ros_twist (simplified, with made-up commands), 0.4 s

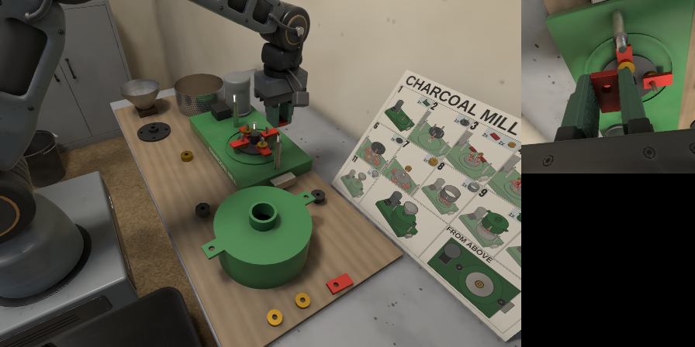R 562 49 173, 0 -1 -100, -100 3 0, 22. Base. Camera 243 -420 521, 37 64 -67, 87 -50 1

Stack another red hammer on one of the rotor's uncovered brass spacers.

twist: {linear: {x: -0.037, y: 0.226, z: -0.062}, angular: {x: 0.02, y: 0.00, z: 0.09}}
gripper: {position: 0.000}
cmd_vel: {linear: {x: 0.000, y: 0.000}, angular: {z: 0.000}}
